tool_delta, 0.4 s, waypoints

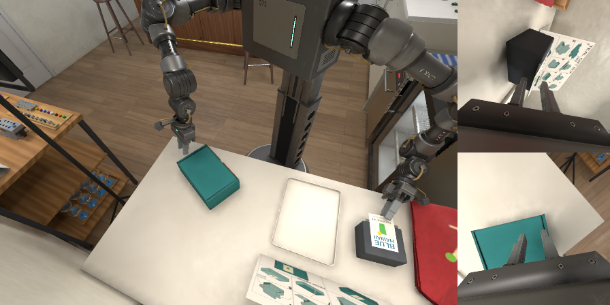R -242 672 528, -21 96 -16, -60 0 80, 30. L 486 773 261, -64 25 -73, -7 -96 -27, 28. Base. Camera 852, -7 80 59, 100 8 0

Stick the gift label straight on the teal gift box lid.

L500500501500500500472 B500500500
